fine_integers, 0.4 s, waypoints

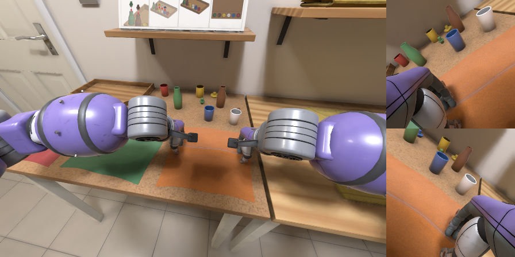R 492 -105 15, 0 0 -100, 100 -1 0, 22, tips 15 30 124, 21 66 125, 4 69 125, -12 66 122. L 497 103 15, 0 0 -100, -100 1 0, 23, tips 15 -30 124, 21 -67 125, 4 -70 125, -12 -65 122. Base. Head 8 42. Camera 213 12 363, 74 10 -67, 14 -99 0
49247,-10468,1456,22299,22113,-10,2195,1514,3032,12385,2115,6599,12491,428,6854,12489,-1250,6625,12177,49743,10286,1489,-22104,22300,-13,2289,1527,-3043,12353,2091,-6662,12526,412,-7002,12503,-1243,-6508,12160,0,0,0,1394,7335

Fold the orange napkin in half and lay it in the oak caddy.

49254,-10475,1380,22214,22218,5,1402,1608,3798,12212,2108,6194,12428,429,6694,12409,-1245,6238,12177,49723,10293,1436,-22216,22218,-3,1419,1505,-2805,12446,2089,-6514,12567,403,-6582,12523,-1241,-6623,12155,-17,1,0,1392,7341
